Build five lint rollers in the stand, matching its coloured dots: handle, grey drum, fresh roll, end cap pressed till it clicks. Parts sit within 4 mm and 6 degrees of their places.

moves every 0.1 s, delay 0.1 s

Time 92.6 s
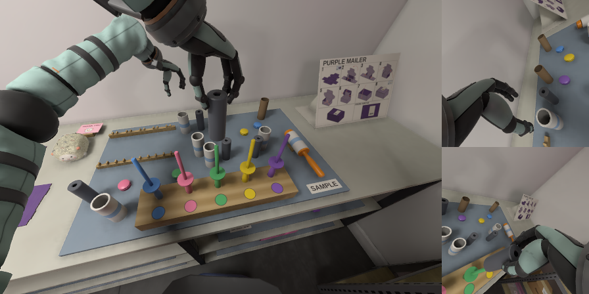C547 R496531309500600500580500560030t513518604i518561605m503561605e550486274 L457566385499600500446499416055t513495605i518427605m503427605e415534300 E503536

Re500505505 L502543500
L502532498
L501520498500501500500
L501509497
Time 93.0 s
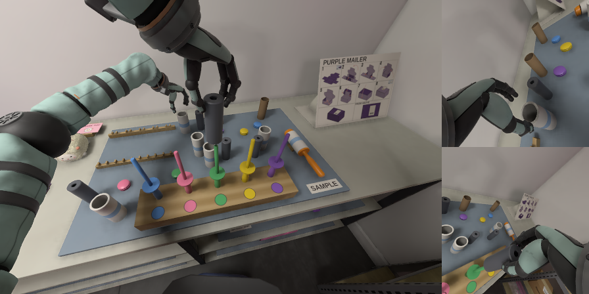C547 R495532309500600500580500560030t513518604i518561605m503561605e548487275 L456584386500600500446500416055t513495605i518427605m503427605e413544300 E503536

hold
hold
hold
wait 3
R503498498 L503497498
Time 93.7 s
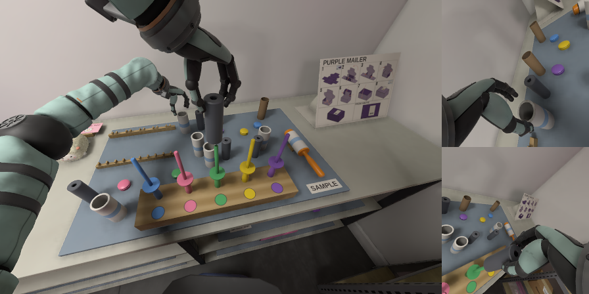C547 R495532309500600499580500560030t513518604i518561605m503561605e548487275 L457585386500600500445500416055t513495605i518427605m503427605e413546300 E503536

hold
hold
hold
R501504498500500498500 L501503499
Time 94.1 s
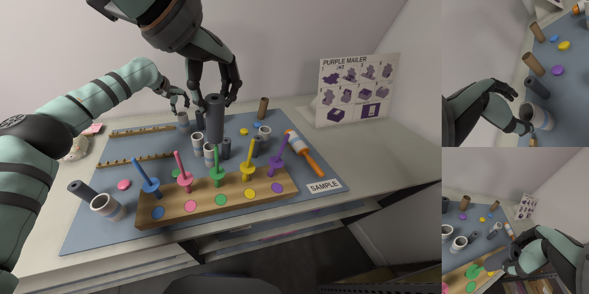C547 R496532309500600500580500560030t513518604i518561605m503561605e549487275 L457585386500600500445500416055t513495605i518427605m503427605e413546300 E503536

R500508497500500497500 L501507499500499500500
R500507498 L500511499
R500506498 L500513499
R501506498499500500500 L501512499
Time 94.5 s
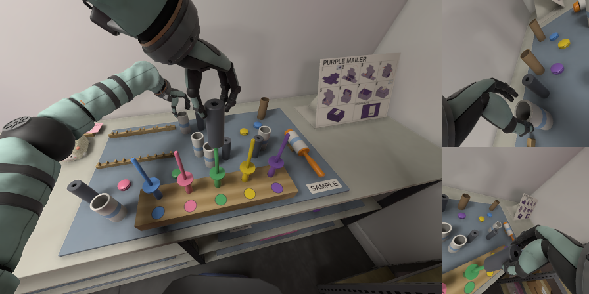C547 R496535308503600499580498560030t513518604i518561605m503561605e548488276 L457589386500600500446500416055t513495605i518427605m503427605e413547300 E503536

R501505499 L501509498t500498500i500503500m500503500e503503501
R501505499 L501504498t500492500i500508500m500508500
R501504498 L501500498t500489500i500511500m500511500
R501502498 Lt500498500i500501500m500501500
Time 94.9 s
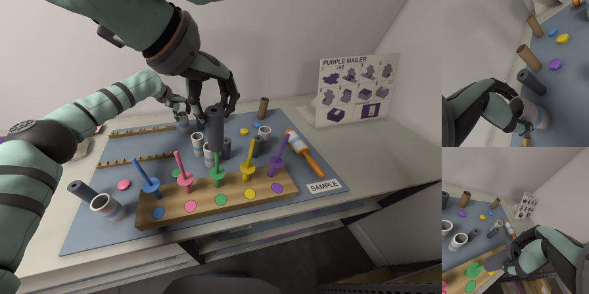C547 R495538308503600498580499560030t513518604i518561605m503561605e548489277 L457593386500600500446500416050t513493605i518430605m503430605e413549300 E503536

Lt500495500i500502500m500501500
hold
Lt500495499i500504499
R502500499t500507499i499495499m500498499 Lt500495499i500505499m500503499
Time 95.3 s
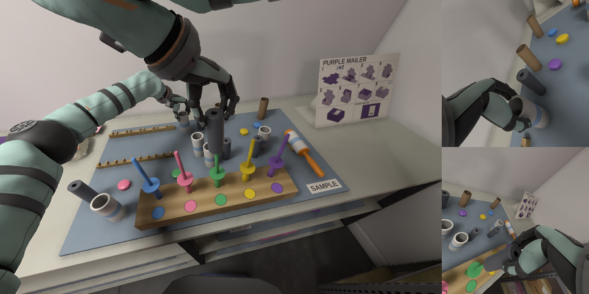C547 R495539308503600499580499560030t513518604i518561605m503561605e548490278 L457593386500600500446500416041t513488605i518434606m503434605e413549300 E503536

R502505499t500509498i499494499m500497499
R501511499t500510498 Li500504500m500503500
R501519499i500494499 Lt501495499m500502500
R501526499
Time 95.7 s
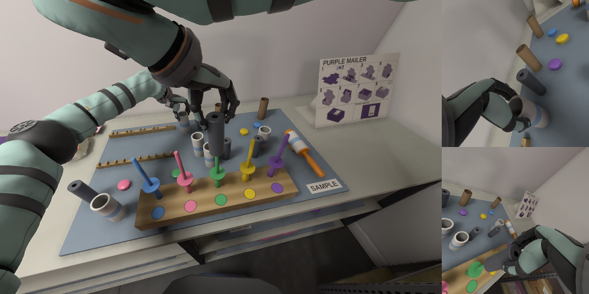C547 R496542308503600499580499560029t512519604i517561605m503561605e548491279 L457594386500600500446500416039t512487604i518435605m503435605e413549300 E503536

R501528499
R501528499e499521516
R501527498e499523516
R501525498
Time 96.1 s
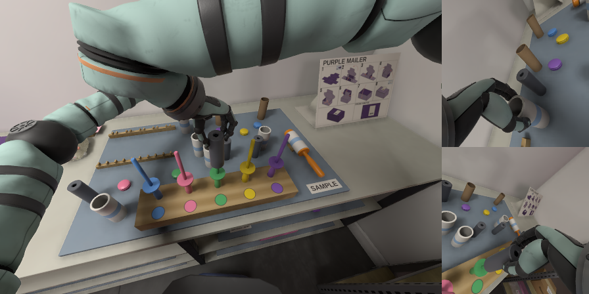C547 R496555308503600498580498560029t512519604i518561605m503561605e548499285 L457594386500600500446500416038t513487604i518435605m503435605e413549300 E503536

R501518499
R501510499
hold
hold
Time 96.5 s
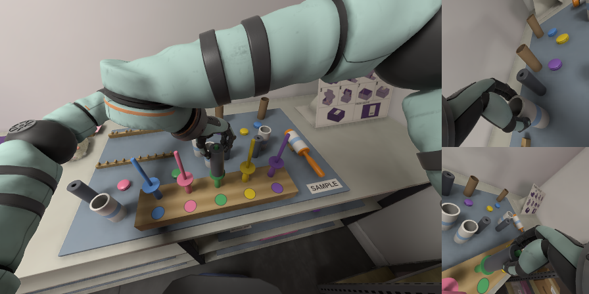C547 R496563308503600498580499560029t512519604i518561605m503561605e548505289 L457593386500600500446500416038t513487604i518436605m503435605e413549300 E503536

R501499499
hold
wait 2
R502498499t500505499i500497499m500498499
Rt501500500i500499500m500499500
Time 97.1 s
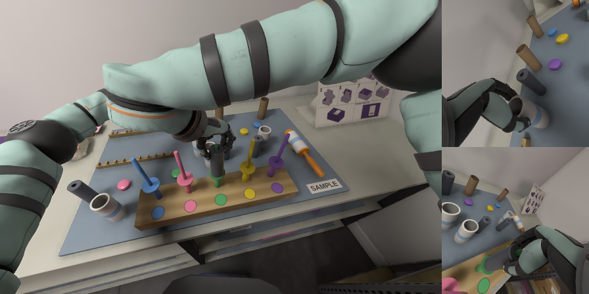C547 R496564308503600498580499560029t512519604i518561605m503561605e548505289 L457593386500600500446500416038t513487604i518436605m503435605e413549300 E503536

R501498499t500499500i500501500m500501500
R501497499t500499500i500502500m500502500
R501491499t500498500i500503500m500503500
R501483499t500497500i500503500m500503500
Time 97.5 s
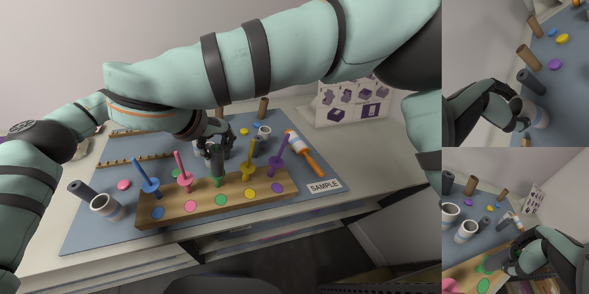C547 R496563308503600498580499560032t512517604i518562605m503562605e548505289 L457593386500600500446500416038t513487604i518436605m503435605e413549300 E503536

R500474499500502500500t500494500i500504500m500505500
R501467499501504500500 Lt500495500i500504500
R503471501501506500500
R507478505500508500500i500501500
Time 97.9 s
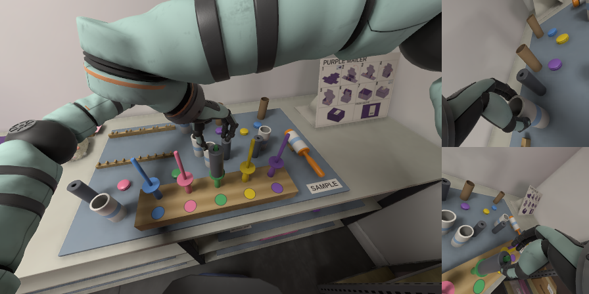C547 R496553308503600499582498558041t512513604i518566605m503567605e547498285 L457593386500600500446500416038t513487604i518436605m503435605e413549300 E503536

R514486513500511500500i500501500
R521492520501515500500
R525496524501517500500
R527499526501518501500 L501497499
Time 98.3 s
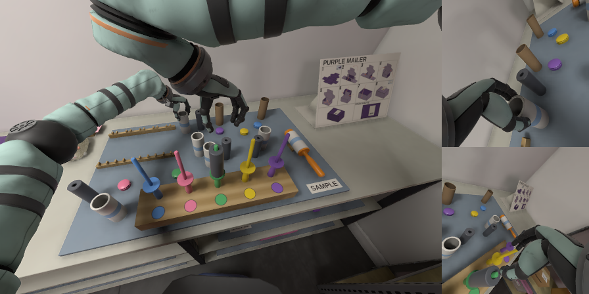C547 R501547314503600499590498543044t512511604i518567605m503568605e549494282 L457593386500600500446500416038t513487604i518436606m503435605e413549300 E503536

R528501526501518501500 L501490498
R528502527501518500500 L501481498
R528502527501518500500 L500468498500502500500
R528502527502518500500 L501457498500504500500
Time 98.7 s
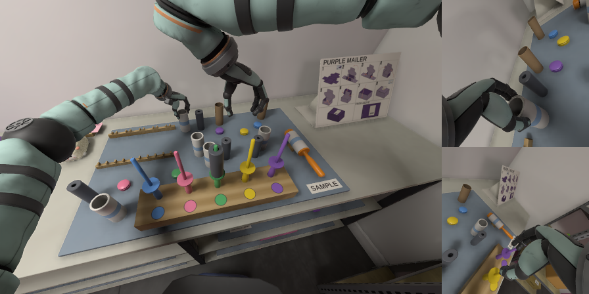C547 R513547327501600499599499516044t512511604i518568605m503568605e551496284 L457590386500600500446500416038t513486604i518436606m503435605e413547300 E503536

R529505527502518500500 L502451496500505500500
R528510526501518500500e493515509 L504449492500506500500
R526520525501517500500 L509452482500508500500
R524531523501515500500 L514457472500510500500
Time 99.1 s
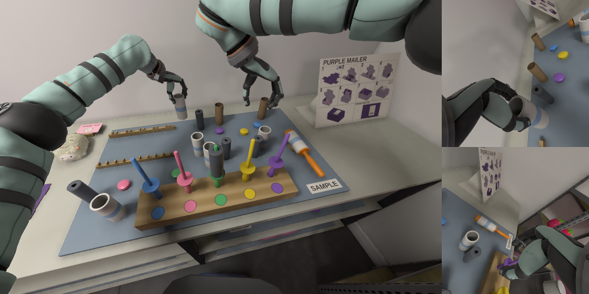C547 R525551340500600499599499487044t512511604i518568605m503568605e550501287 L458570384500600500440500420038t513486604i518436606m503435605e414538300 E503536

R518541516501511500500 L517465464500511500500
R511547509501507500500 L520470460500511500500e486485490
R506548504 L522475456500511500500
R503544500501501500500 L523478454499511500500
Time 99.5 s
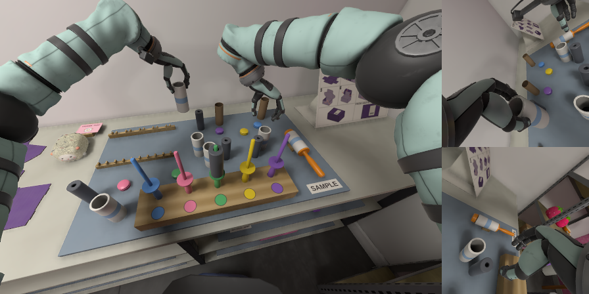C547 R532568348500600499595500470044t512511604i518568605m503568605e551514294 L465554370500600501428501431038t513486604i518436606m503435605e408531296 E503536

R501533498 L523481454499512500500
R501520498 L523482454499512500500
R501509498 L523482453499511500500
L523483453499511500500
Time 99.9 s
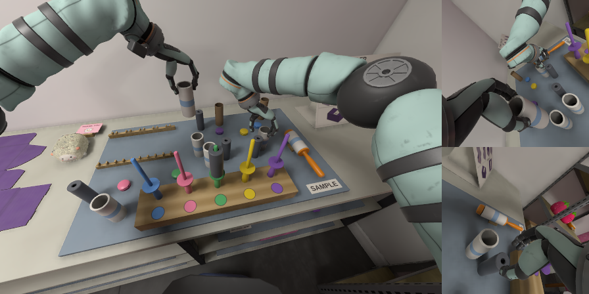C547 R533584348501600500595499469044t512511604i518568605m503568605e554523298 L475546351500600501417500444038t513486604i518436606m503435605e403526292 E503536

L524482454499512500500
L523482454499512499500
L523483454499511499500
L524484454499511500500
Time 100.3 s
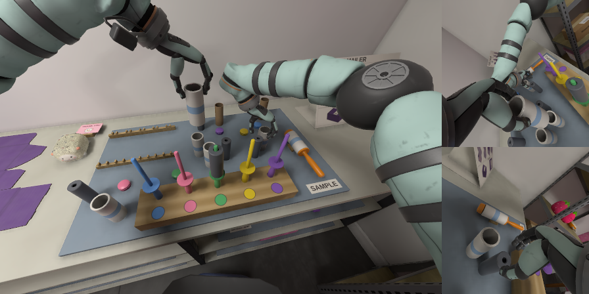C547 R533585348500600500595500469044t512511604i518568605m503568605e554524298 L484539331500600501408500460038t513486604i518436606m503435605e403522291 E503536

L523486455499511500500
L521489459499510500500
L516496470499507500500
L510501482499504500500
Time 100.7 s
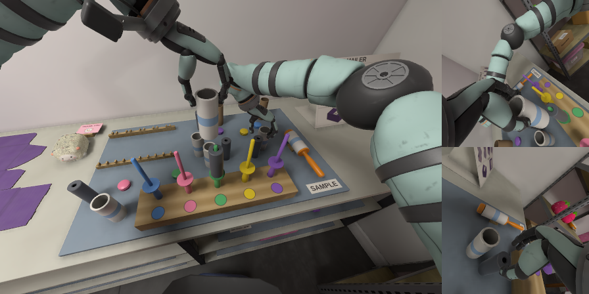C547 R533585348500600500595500469044t512511604i518568605m503568605e554524298 L494533312500600501403500475038t513486604i518436606m503435605e406517291 E503536

L504502491
R500499499 L501500497500501499500
hold
hold
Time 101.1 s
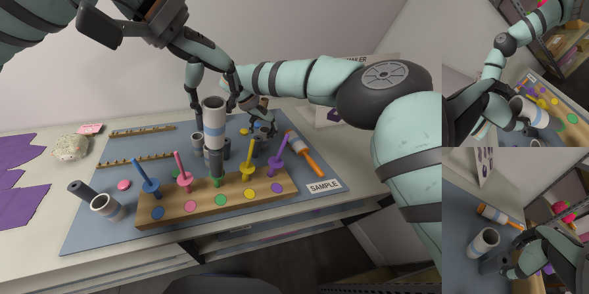C547 R533585349500600500595500469044t512511604i518568605m503568605e554524298 L496534308500600501402500479038t513486604i518436606m503435605e407517291 E503536

hold
R501503498 L501505499499500499500
R500508498 L501511499
R499512499 L501512500499500499500
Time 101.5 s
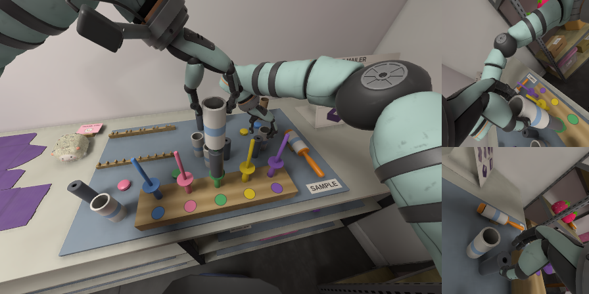C547 R533586349500600500595500469044t512511604i518568605m503568605e554525298 L496535308501600500402501479038t513486604i518436606m503435605e406518291 E503536

R500514499 L500511500
R501513498500500501500 L500509499
R501509498t501503500i500497500m500497500 L501507498
R501505498t501509500i500492500m500492500 L501504498
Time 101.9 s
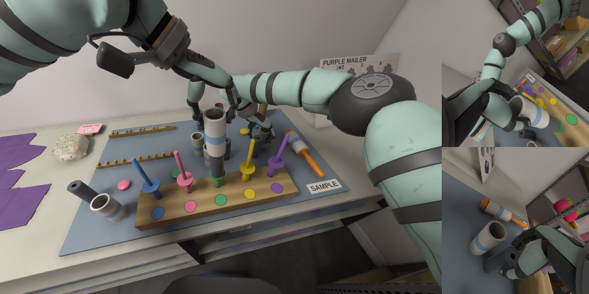C547 R532592348500600500595500469044t512511604i518568605m503568605e554529299 L496540308502600499402502479038t513486604i518436606m503436605e405521292 E503536

Rt500506500i500493500m500493500
Rt500505500i500497500m500499500
Rt500499500i500498500m500499500
Ri500499500m500495500
